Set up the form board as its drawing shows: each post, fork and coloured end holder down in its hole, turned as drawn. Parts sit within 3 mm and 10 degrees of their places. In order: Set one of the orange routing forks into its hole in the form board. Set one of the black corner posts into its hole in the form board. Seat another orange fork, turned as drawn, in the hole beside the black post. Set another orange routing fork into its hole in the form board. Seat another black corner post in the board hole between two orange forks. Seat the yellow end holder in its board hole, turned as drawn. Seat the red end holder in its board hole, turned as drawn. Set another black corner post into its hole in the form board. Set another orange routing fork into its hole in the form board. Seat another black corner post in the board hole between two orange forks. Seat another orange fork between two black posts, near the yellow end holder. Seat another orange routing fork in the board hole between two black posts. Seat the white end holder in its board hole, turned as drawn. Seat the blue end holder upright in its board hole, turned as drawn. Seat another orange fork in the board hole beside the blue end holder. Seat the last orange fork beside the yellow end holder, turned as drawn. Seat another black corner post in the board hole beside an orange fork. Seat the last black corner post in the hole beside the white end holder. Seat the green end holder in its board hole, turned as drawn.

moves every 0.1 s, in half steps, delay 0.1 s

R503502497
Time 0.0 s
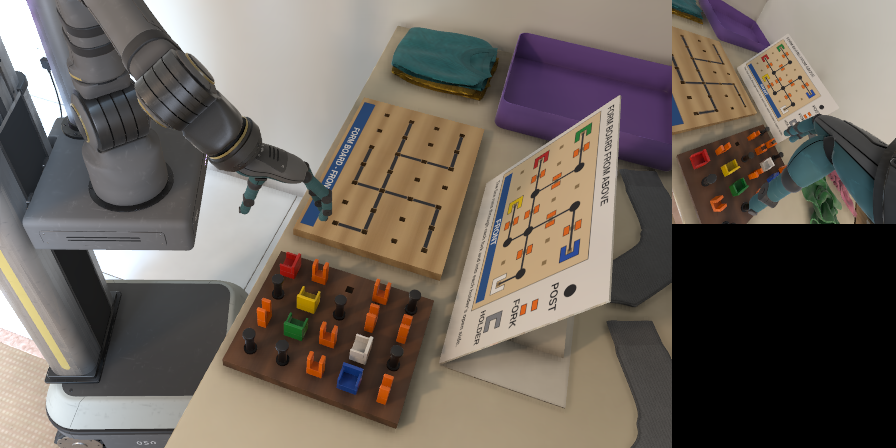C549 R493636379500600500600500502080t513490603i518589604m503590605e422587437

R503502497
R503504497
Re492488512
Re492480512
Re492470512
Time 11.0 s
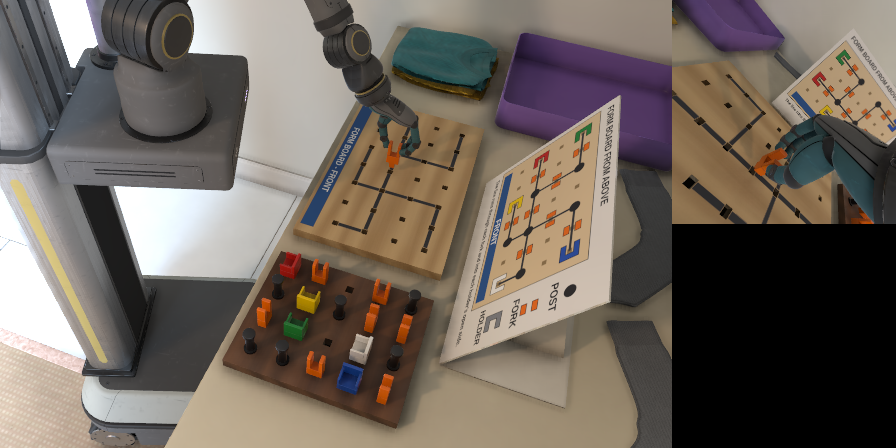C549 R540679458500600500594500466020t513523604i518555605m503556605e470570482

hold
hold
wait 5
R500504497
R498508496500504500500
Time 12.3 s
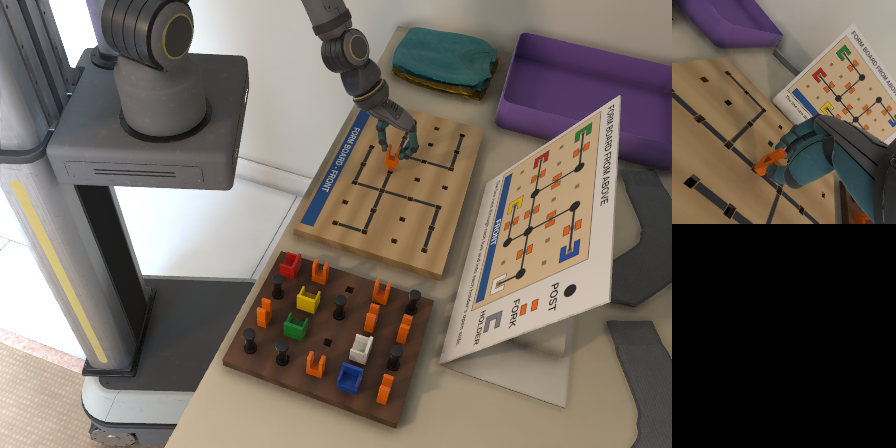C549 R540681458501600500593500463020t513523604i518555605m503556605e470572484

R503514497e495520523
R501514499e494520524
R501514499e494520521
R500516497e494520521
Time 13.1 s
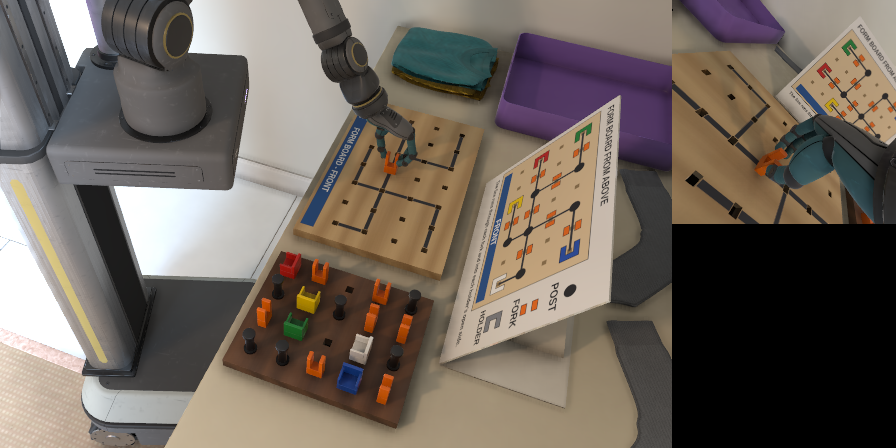C549 R540685458500600500593500463020t513523604i518555605m503556605e471578488

Rt500499500i500501500m500501500
Rt500499500
Rt500498500i500502500m500502500
Rt500498500i500503500m500503500
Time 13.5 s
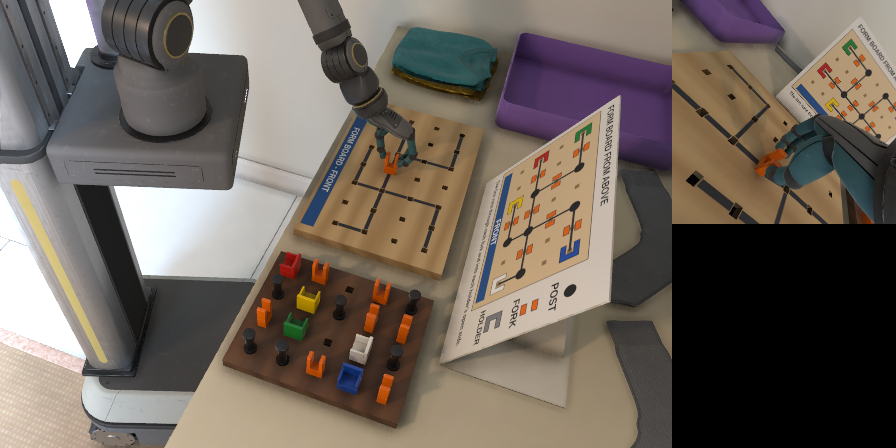C549 R540685458501600500593500463023t513522604i518557605m503557605e471578489

Rt500496500i500504500m500504500
Rt500496500m500504500
Rt500496500i500503500m500503500
hold
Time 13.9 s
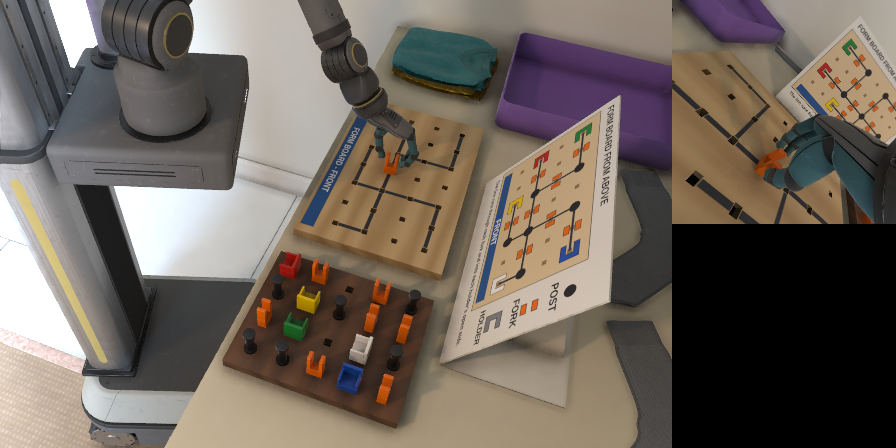C549 R540685458501600500593500463030t513518604i518561605m503561605e471578489

hold
Rm500501500
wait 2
R501476493t500503500i500497500m500497500e481482494
R502450483t500504500i500499500m500499500e475460480
R504438449t500502500m500499500e483450465
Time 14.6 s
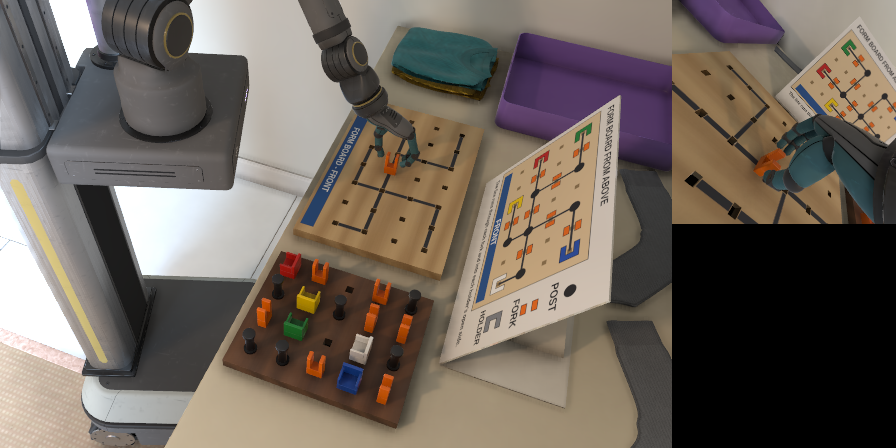C549 R540683457500600500593500463031t513517604i518561605m503561605e471578488

R504446411t500501500
R505468377t500505499i500497500m500498500
R506486361500498500500t500501500i500501500m500500501
R507498354t500504499i500498500m500499500
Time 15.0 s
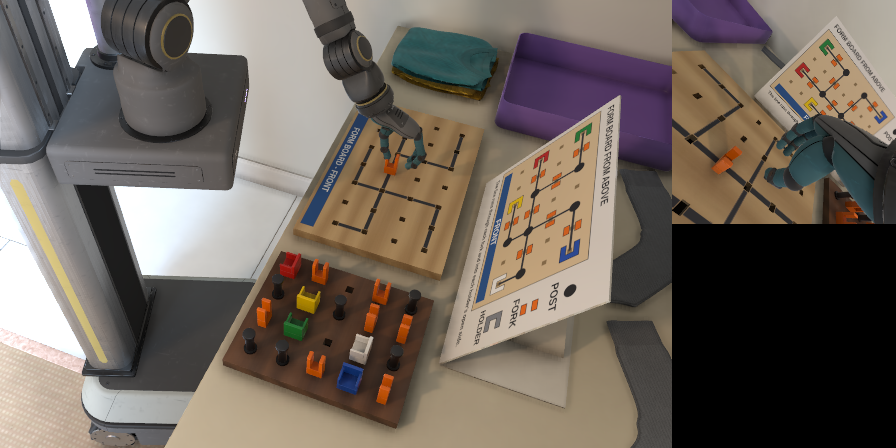C549 R540674444501600500593500463027t513521604i518560605m503560605e471571481

R507502354t500498500m500499500e563518452
R507502354t500502500e563512435
R507502354500498500500t500505499i500496499m500497499
R506502353t500498500i500500501m500499500
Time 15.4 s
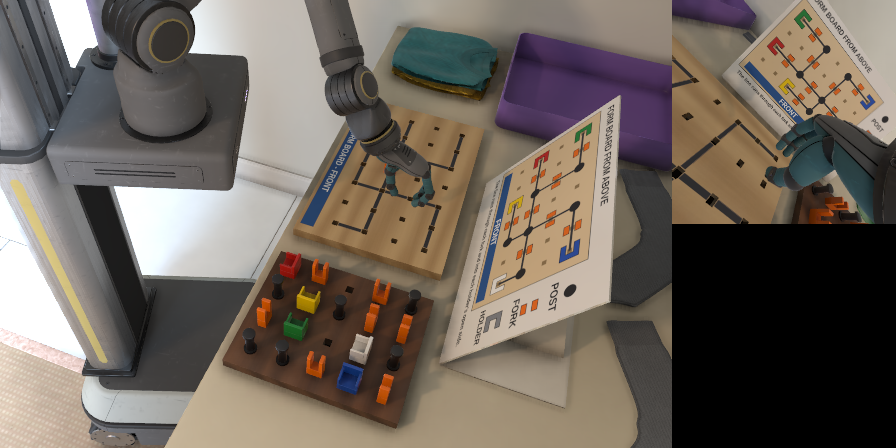C549 R541674420500600500593500464025t513522604i518559605m503560605e482573473

R506504353499498501500t500497501
R506506355i500502501
R507510360
R505514379
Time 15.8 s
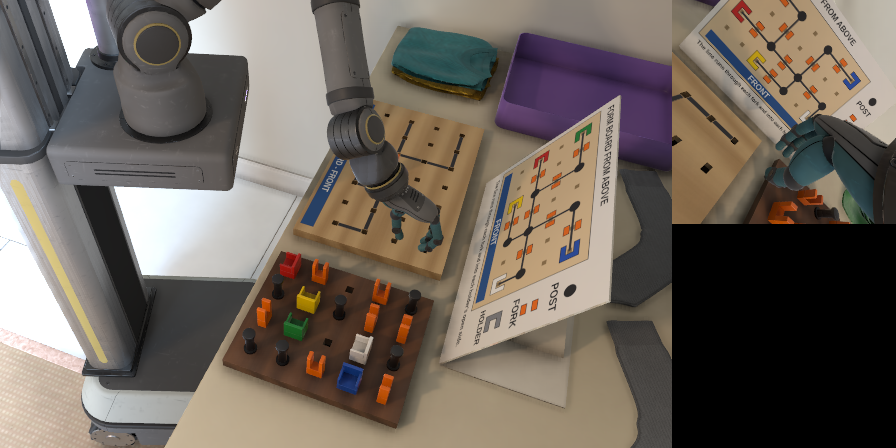C549 R542674396500600500594500465026t513520605i518559606m503559605e493578459

R505516404500498500500
R503518435
R503518459
R502514477
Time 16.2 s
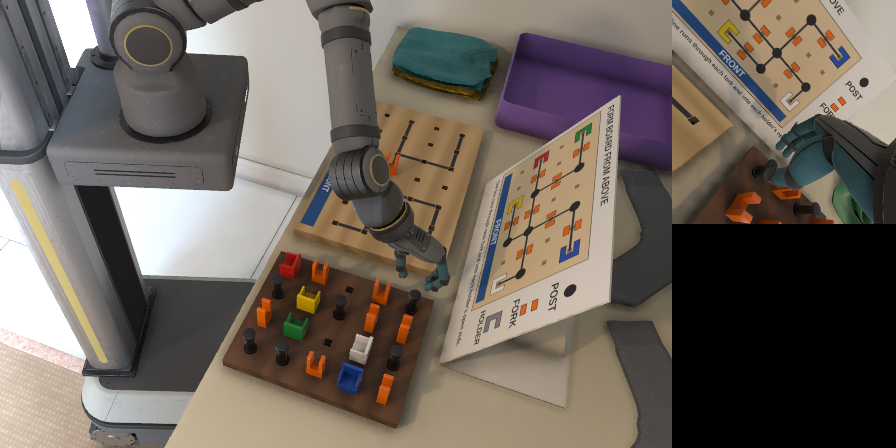C549 R542677381499600500594501466026t513520605i518559606m503559605e499584447

hold
hold
hold
R500518497
R500534497
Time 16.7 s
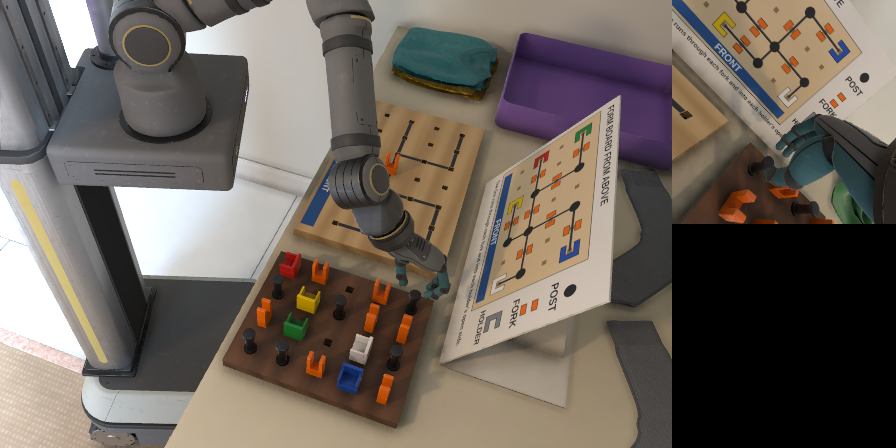C549 R542678380500600500594500466026t513520605i518559606m503559605e500586445

R500544497
R501542499t500504500i500496500m500497500
R503530497t500507500i500494500m500495500
R501522499i500494500
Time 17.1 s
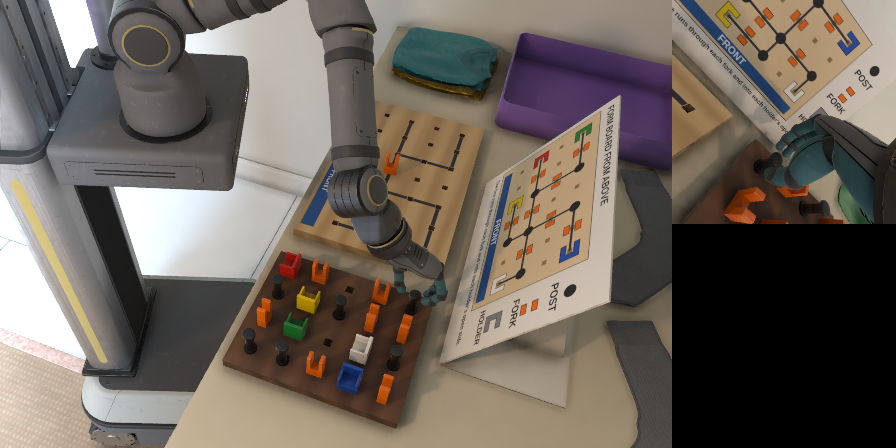C549 R542683379500600500594500466026t513520605i518558606m503558605e501590444

R500514497t500505500i500494500m500495500
R500508497t500505500i500494500m500495500
Rt500505500i500494500m500495500
Rt500505500i500493500m500495500
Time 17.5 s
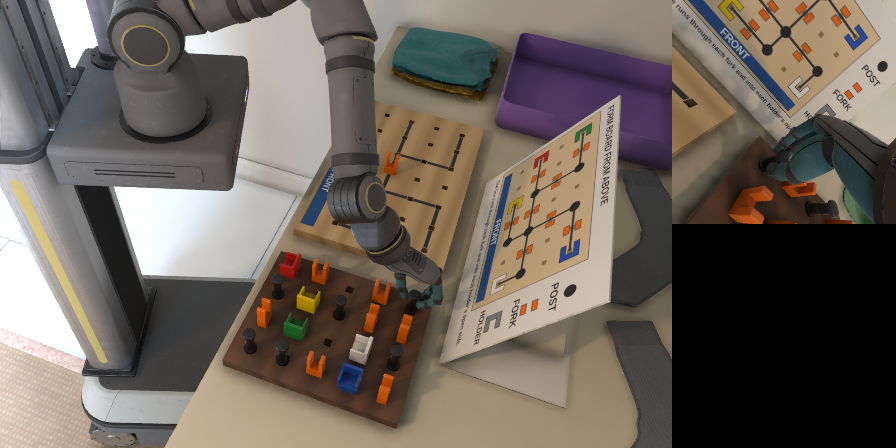C549 R542686380500600500594500466012t513527605i518551606m503552605e502591443

Rt500501499i500498499m500495500
Rt500503499i499496499m500499500
Rt501508498i499494498m500499499
R500500497t501511497i499493498
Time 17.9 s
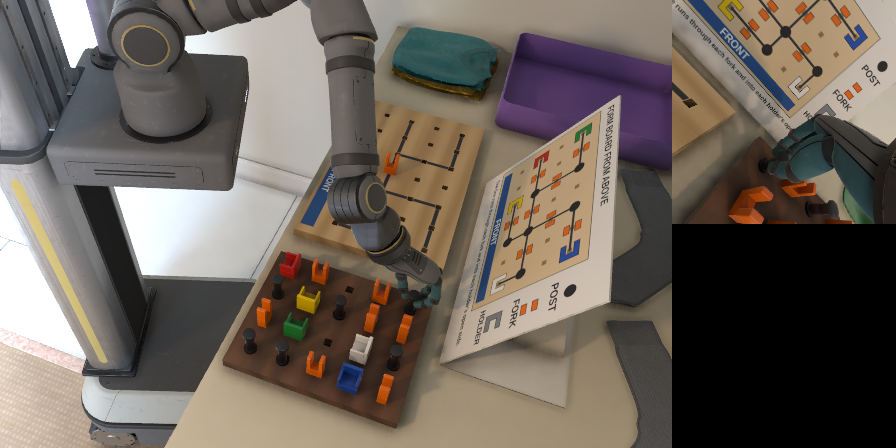C549 R542686379500600500594500466008t513528605i518548606m503548606e502591443

R500478497t501508498i500494498
R501452499m500498499
R506418511
R513402531
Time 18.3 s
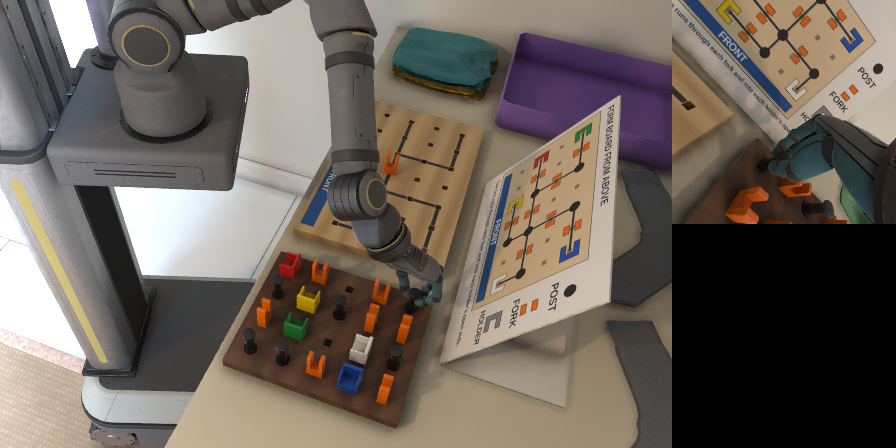C549 R542683379500600500594500466006t513530605i518548606m503549605e501589444

R522416567t501507498e450428571
R534446602t501508498i499494498e450444587
R542478626i499493498m501497499
R546494635t501509497
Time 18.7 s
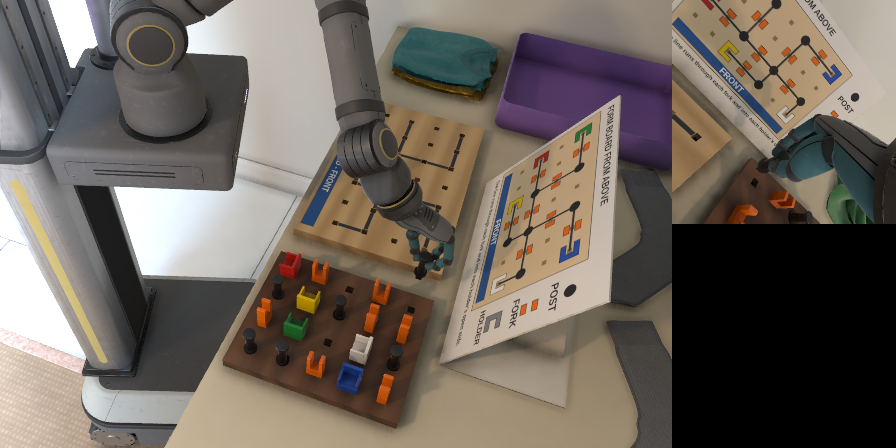C549 R545669388500600500594500466006t513530605i518548606m503549605e495578452

R546500638i499493497
R548502640
R546502641
R548504640
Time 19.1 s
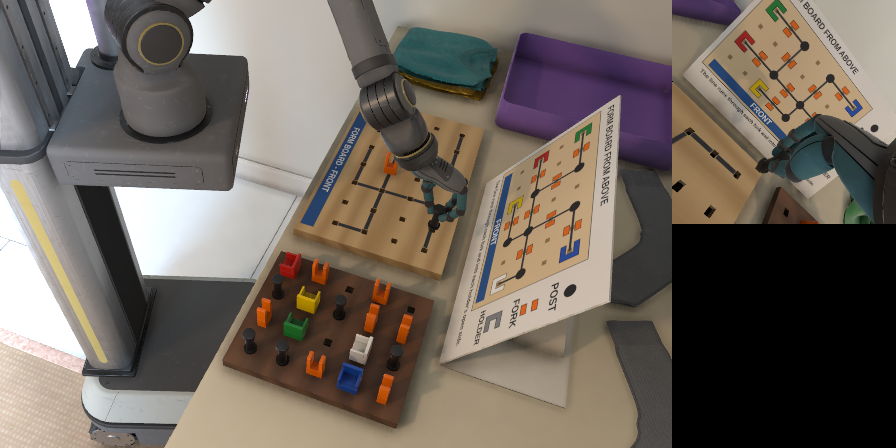C549 R553667411500600500594500466006t513530605i518547606m504549605e488574464

R546504641e464504565
R548502640501500499500e468522576
R546504641
R546506638
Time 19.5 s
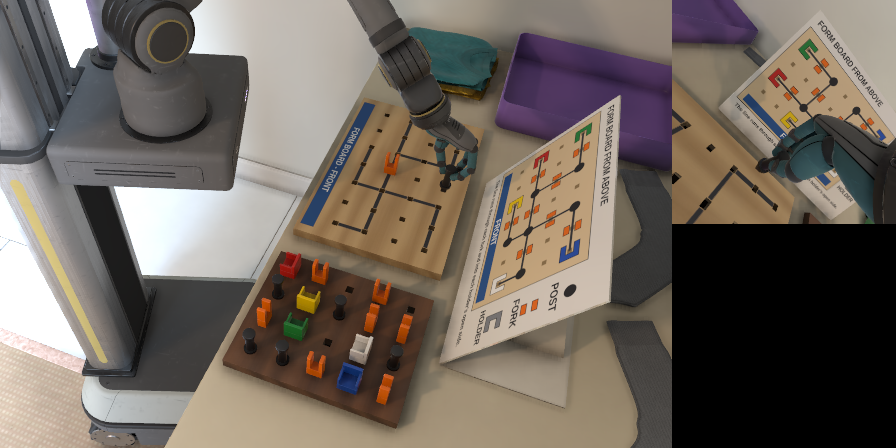C549 R561667435499600500594500466006t513530604i518548606m504549605e483574473

R543524630
R537544613
R524560577
R513566539
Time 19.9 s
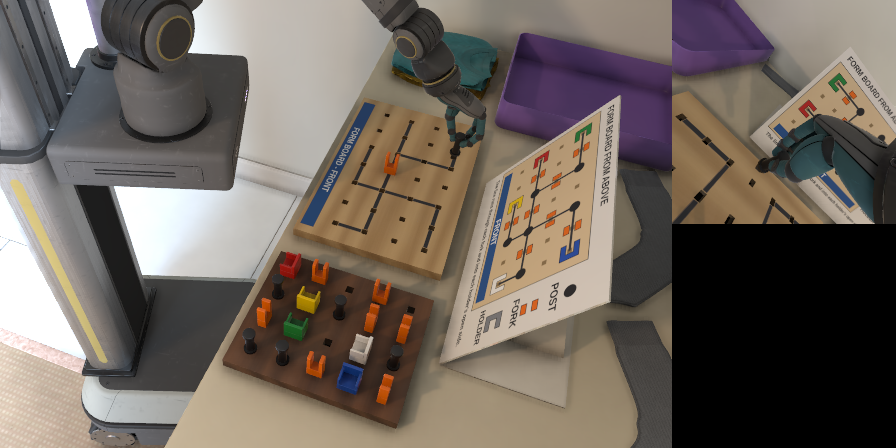C549 R568670457500600500594500466006t513530604i518548606m504549605e480584486

R503556511e505542518
R499542499e503532514
R498524496e498522514
Re496514510
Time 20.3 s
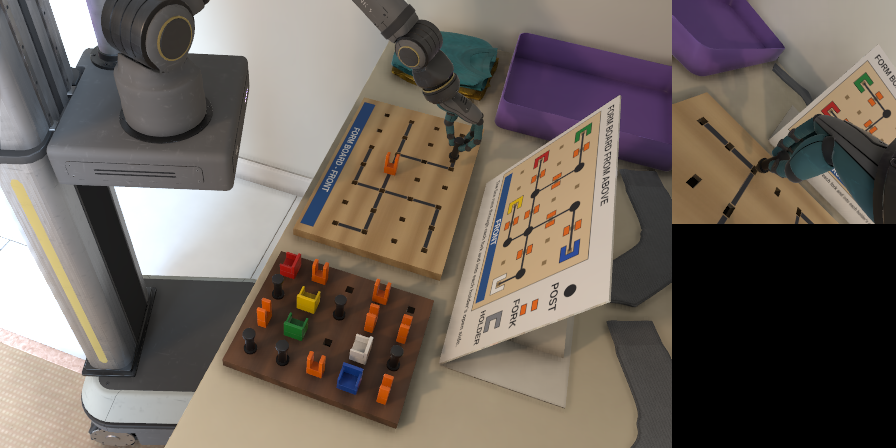C549 R570679462500600500594500466006t513530604i518548606m504549605e482591489

hold
hold
hold
hold
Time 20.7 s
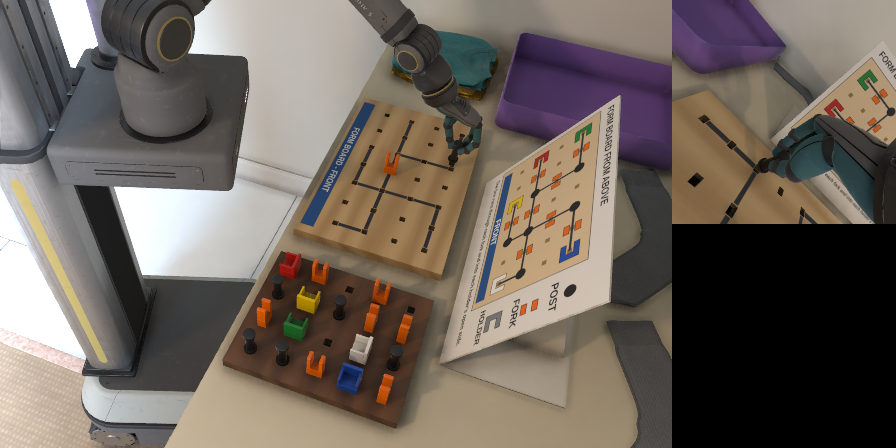C549 R570680462500600500594500466006t513530604i518548606m504549605e482592489

hold
R498504496
R497504494
hold
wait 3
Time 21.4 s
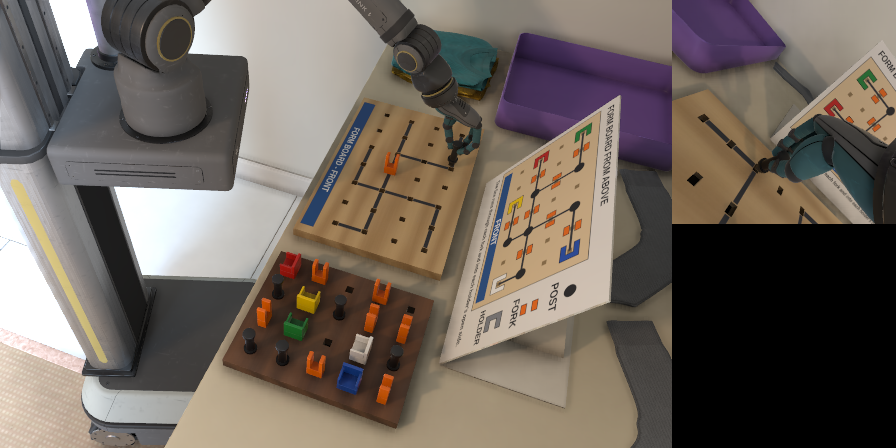C549 R570680462500600500594500466006t513530604i518548606m504549605e482591488

R498506496497504500500
R500508494491510498500
R501510496490512496500i499494498m500496498
R500512497
R500512497
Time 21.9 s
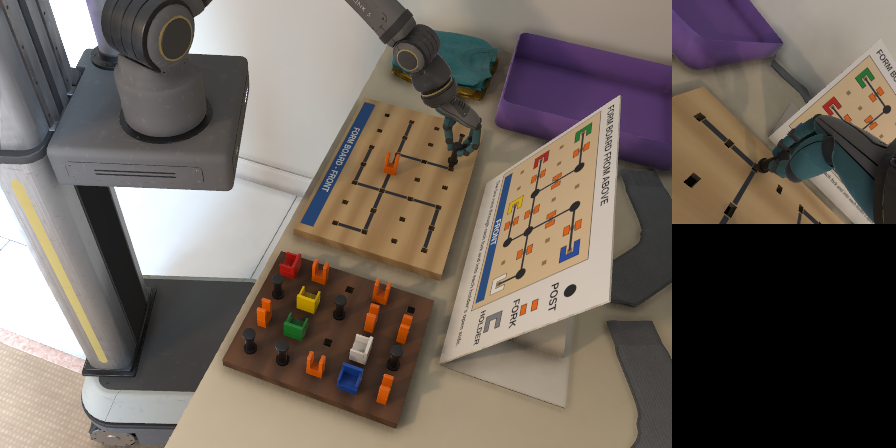C549 R570681461501600497592498462006t513530604i518548606m504549605e481595491

R498512496
R498514496
R498514496
R498514496
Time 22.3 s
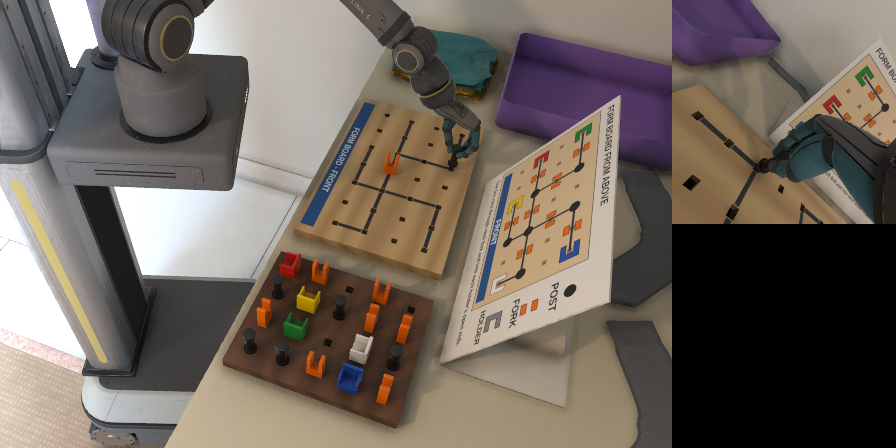C549 R570682462502600495592497461006t513530604i518548606m504549605e480597493

R498516496
R498516496
R498518496
R498516496
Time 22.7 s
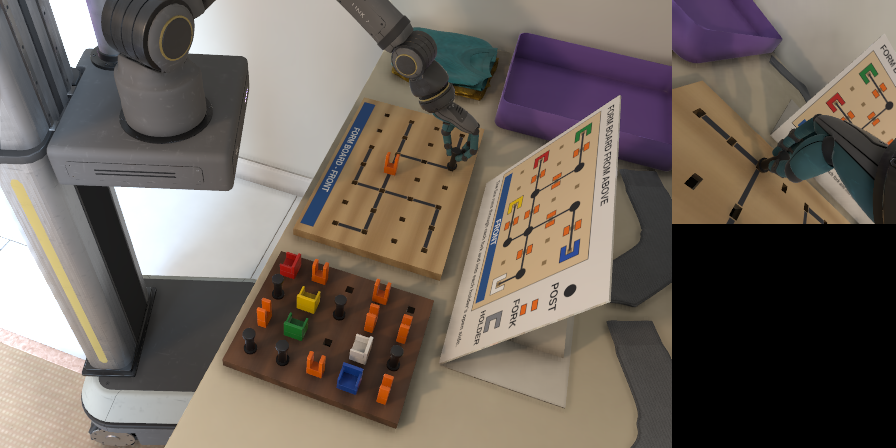C549 R570684461502600495592497460006t513530604i518548606m504549605e481598492

hold
R498506496
hold
hold
Rt501504499i500497499m500498499
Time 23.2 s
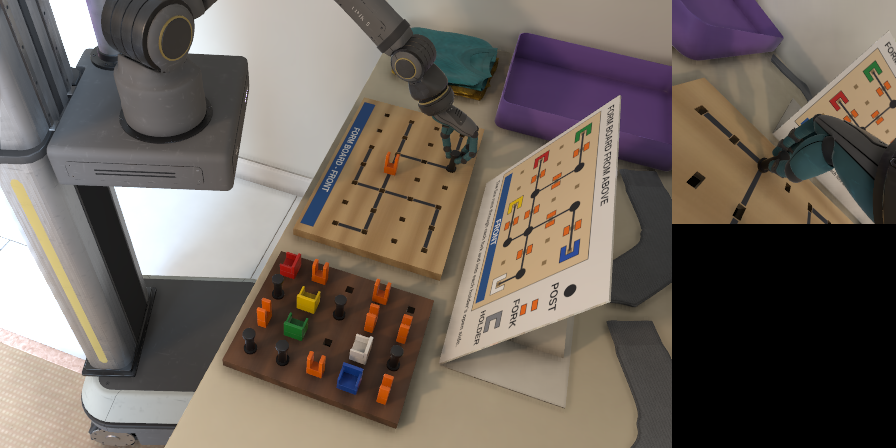C549 R570686462502600495592497461006t513530605i518548606m503549605e481599492

Rt500501500i500499500m500499500
Rt500499500i500501500m500501500
Rt500498500i500502500m500502500
Rt500498500i500503500m500503500
Rt500497500i500503500m500503500
Rt500492500i500510500m500508500
hold
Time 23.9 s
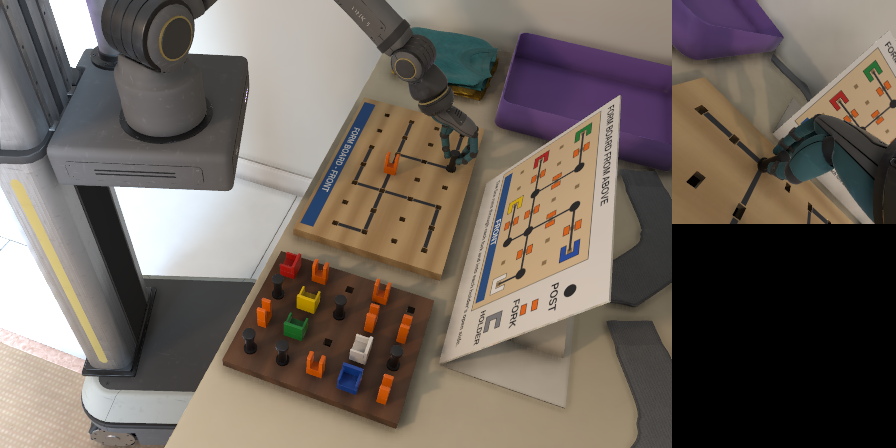C549 R570686461502600495592497461012t513527605i518551606m503552605e481599492

Rm500506500
hold
hold
hold
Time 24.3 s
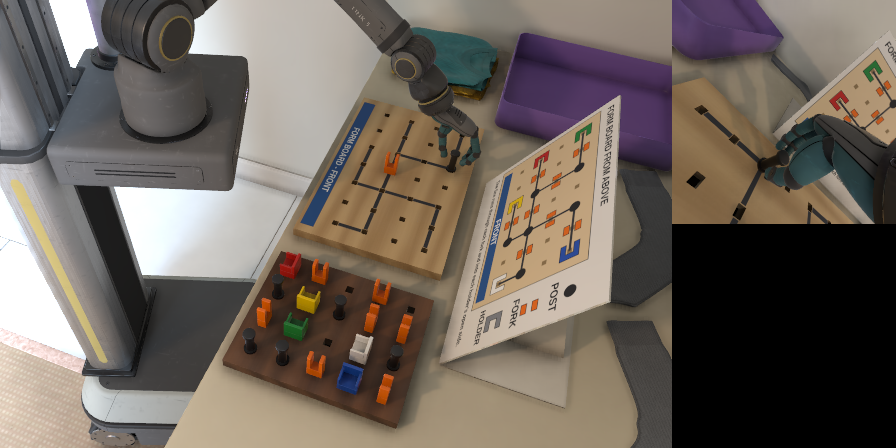C549 R570686461502600495592497461027t512520605i518559606m503559605e481599492

Ri500499500
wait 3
R498474496
R497448489t500501500i500499500m500499500
R486432457
R473438420
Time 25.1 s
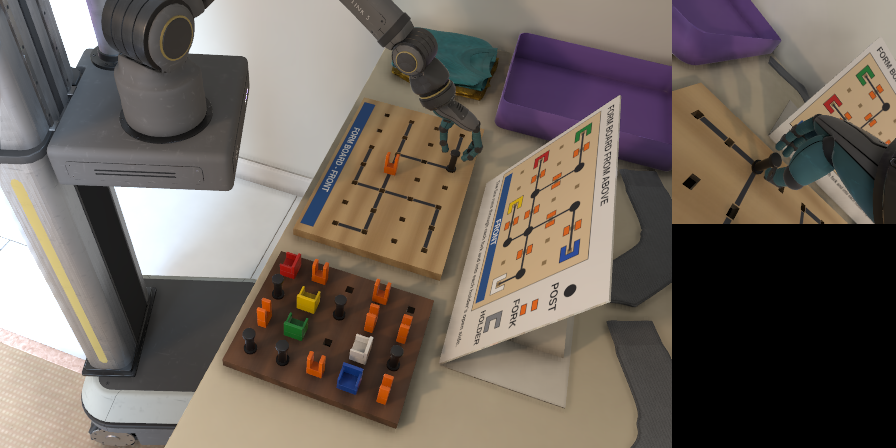C549 R570681461502600495592497461026t512520605i518558606m503559605e480597492

R463460384501498501500m500499500e514406432
R457482370e525406406
R455498363503498503500e525436417
R452504360501498501500e522476450
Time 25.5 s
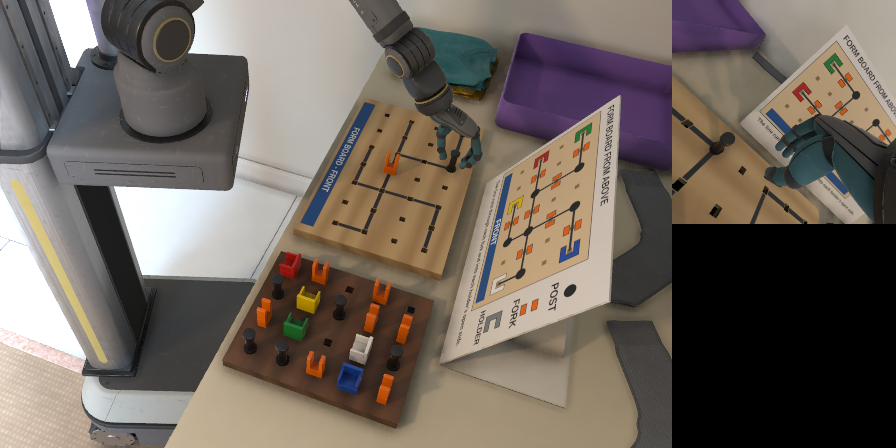C549 R564674444502600496592497461025t513521605i518558606m503558605e482582481

R452506360501496501500
R452504360
R456502362
R456502362501498501500
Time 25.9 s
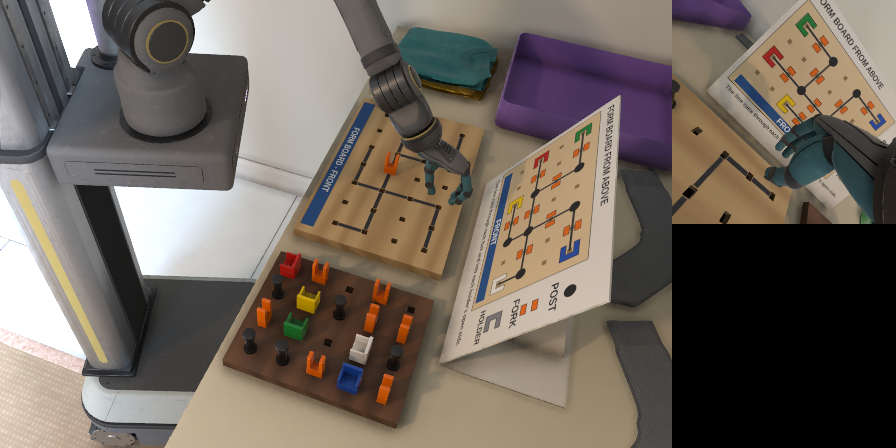C549 R556674422501600498593498463024t513521605i518558606m503558605e487580473

R455502363
R454504362501498501500
R455504363
R455504363503498500500
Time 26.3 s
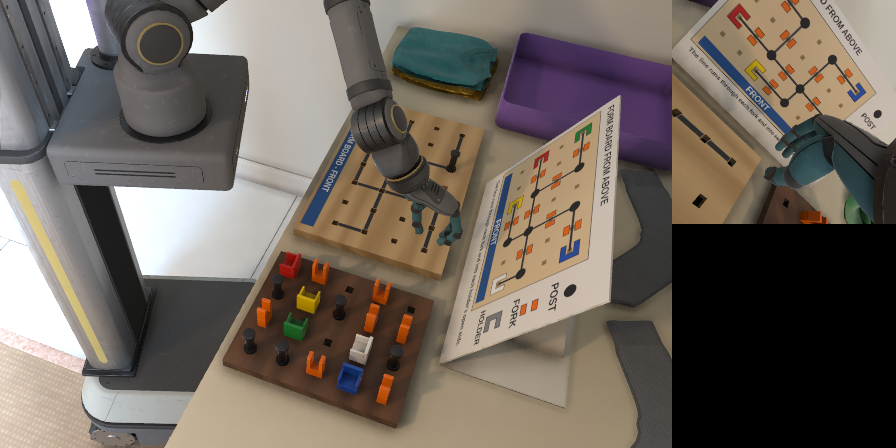C549 R549674400500600498593499463024t513521605i518558606m503558605e494583464

R457506364
R457510370501496501500
R465512388e520528431
R473516412501498501500e514526447
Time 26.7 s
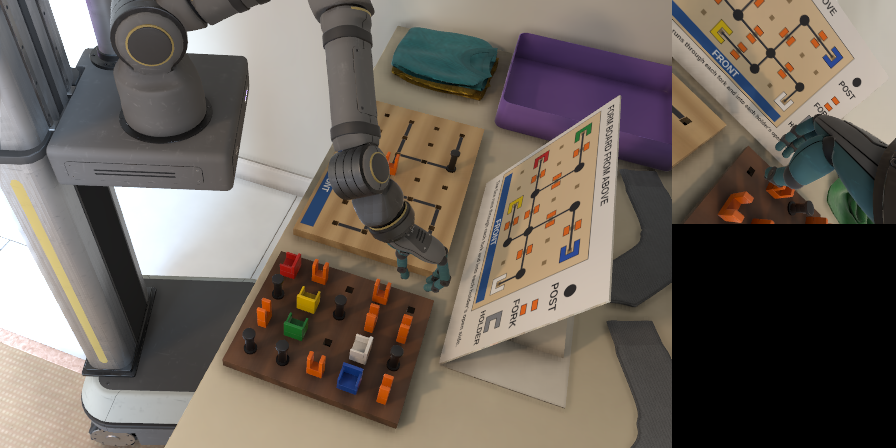C549 R541675378500600500594500465024t513521605i518558606m503558605e500587449

R482518440
R489518459
hold
R498508490
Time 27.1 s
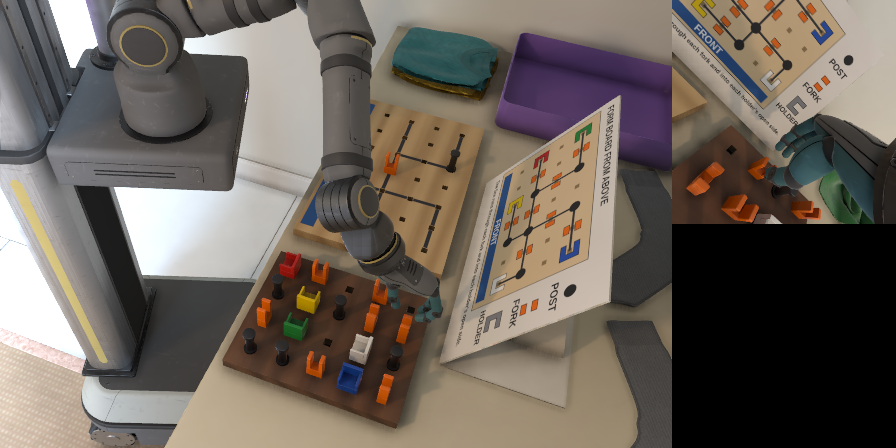C549 R538677368500600500594500465024t513521605i518558606m503558605e502592440

hold
R500504497
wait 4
R504502498
hold
hold
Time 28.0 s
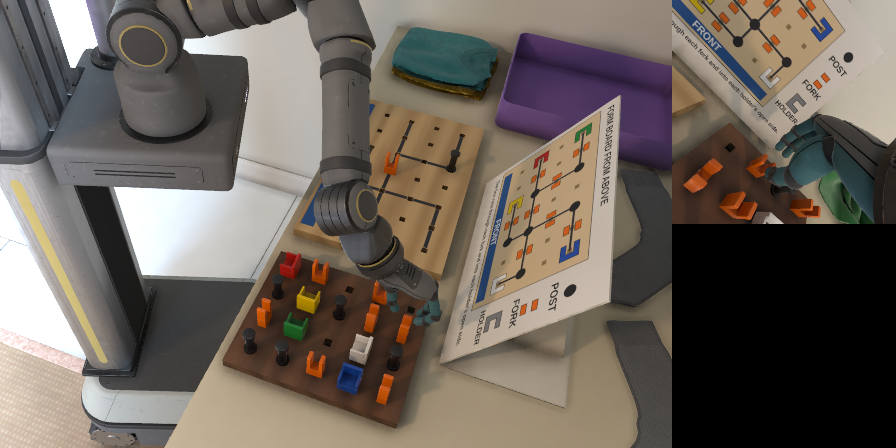C549 R538677368500600500594500465024t513521605i518558606m503558605e502592439

hold
hold
R500518497
R501536499
R501554499
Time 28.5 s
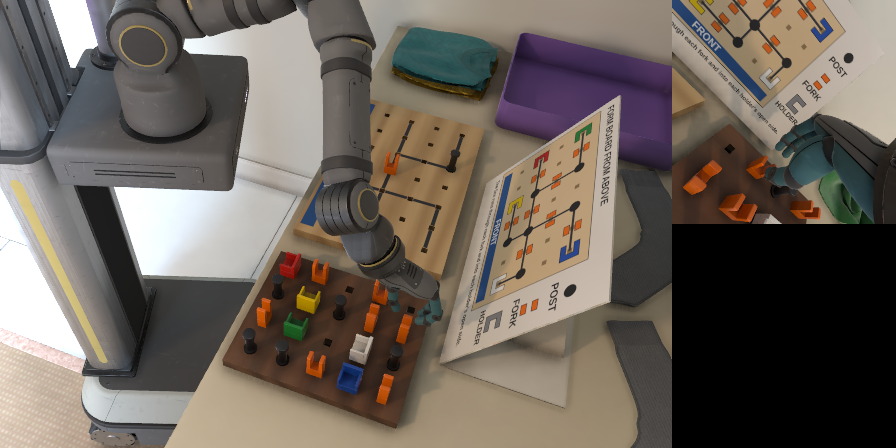C549 R538678368500600500594500465024t513521605i518558606m503558605e502593439

R503560497
R501556496
R501546496t500503500i500495500m500497500
R500534497t500506500i500493500m500495500
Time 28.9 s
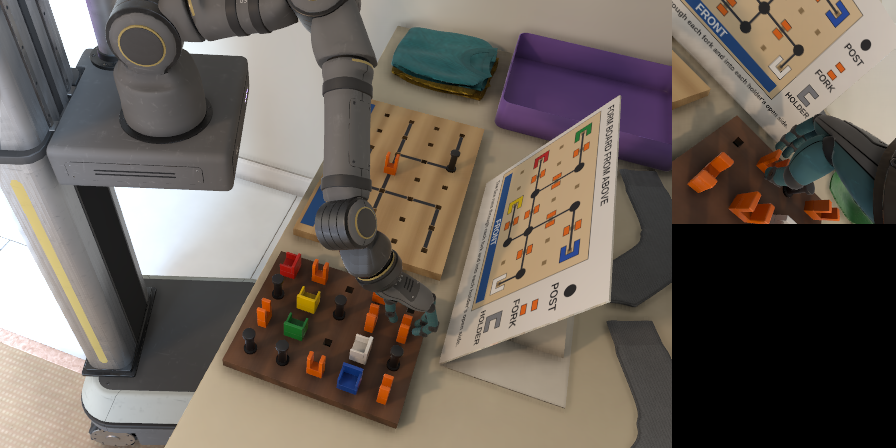C549 R538686368500600500594500465024t513521605i518558606m503558605e504597437

R501524499i500493500m500495500
R501516499t500505500i500493499m500495500
Rt500505500i500493499m500495500
Rt500505500i500498500m500495500
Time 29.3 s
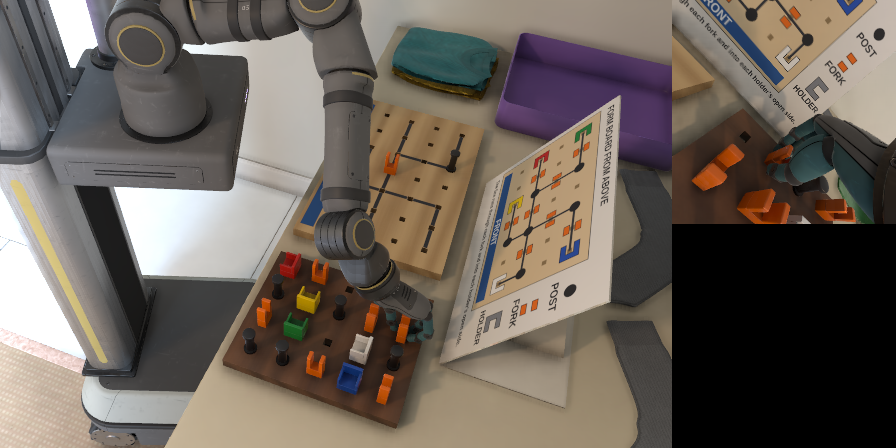C549 R538691368500600500594500465013t513526605i518551606m503553605e504600436

Rt500502499i500498499m500499499
Rt501507498i499495498m500499499
R500500497t501512496i499491497m500497498
R500480497t501514495i499490496m500495498
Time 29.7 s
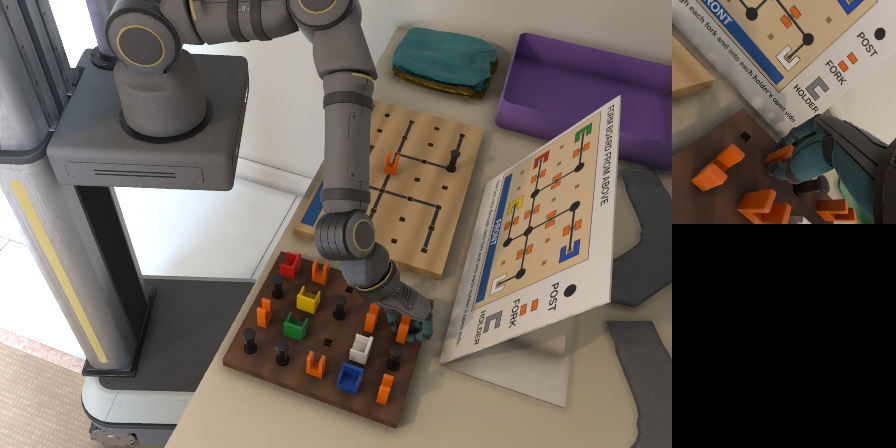C549 R538691368500600500594500465011t513527605i518550606m503551605e504600436

R501456499500496500500
R505424507500484500500t501514495i499489496e488450530
R508406521500470500500e484442535
R519416553500460500500
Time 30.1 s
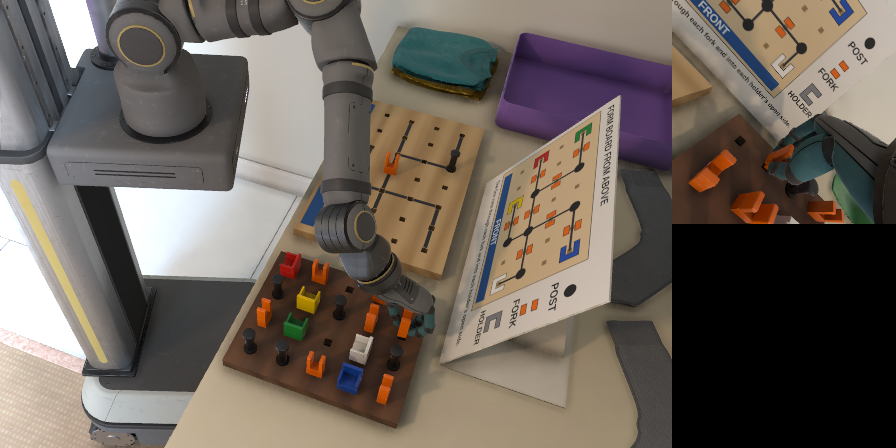C549 R538685368500600500595500468009t512528604i518549605m503551605e503596437

R530440588501456499500
R538472615501454501500
R543490627500452500500e482470576
R543500630500452500500e483478574
